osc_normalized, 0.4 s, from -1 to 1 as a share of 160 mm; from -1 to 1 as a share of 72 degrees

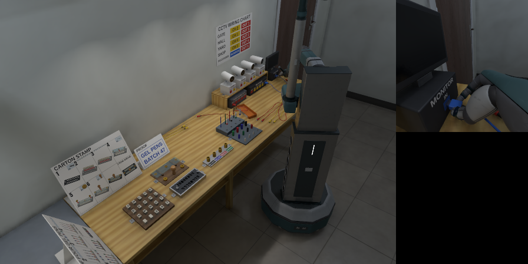R 827 137 38, 45 57 -68, 82 -57 6, 6, tips 15 32 124, 15 61 126, 7 45 62. Base. Camera -1674 469 1243, 79 14 -59, 13 -99 -6

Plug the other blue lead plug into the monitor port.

[0.008, 0.014, -0.002, 0.002, 0.002, 0.004, 1.00, 0.014, 0.068, -0.037, 0.014, -0.069, -0.042, 0.000, 0.000, 0.000, 0.000, 0.000, -0.001]
